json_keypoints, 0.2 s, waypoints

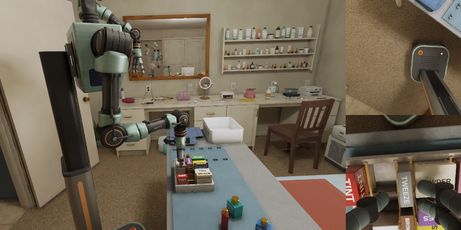R 344 -222 121, 1 -1 -100, 52 85 0, 31, tips 0 -25 145, 12 23 147, -12 23 146. L 375 323 541, 0 0 -100, 0 -100 0, 126, tips 0 75 145, 12 -74 147, -12 -74 147. Base. Camera -119 -910 633, 50 81 -30, 85 -53 -3
{"right": {"points": [342.5, -221.7, 240.8, 330.7, -244.2, 120.8, 357.3, -200.8, 120.9], "thumb": [0.0, -24.6, 145.3], "index": [11.5, 23.4, 146.5], "middle": [-11.5, 23.5, 146.4]}, "left": {"points": [374.8, 323.6, 661.4, 374.5, 250.3, 541.6, 374.5, 396.4, 541.3], "thumb": [0.0, 75.1, 145.4], "index": [11.5, -74.1, 146.5], "middle": [-11.5, -74.1, 146.5]}, "base": [0.0, 0.0, 0.000]}

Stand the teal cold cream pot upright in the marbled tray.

{"right": {"points": [348.4, -250.2, 253.8, 329.6, -286.9, 133.9, 370.1, -215.3, 133.8], "thumb": [0.0, -40.4, 145.2], "index": [11.5, 39.3, 146.4], "middle": [-11.5, 39.3, 146.3]}, "left": {"points": [374.7, 323.8, 661.4, 374.3, 250.6, 541.5, 374.3, 396.7, 541.3]}, "base": [0.0, 0.1, 0.000]}
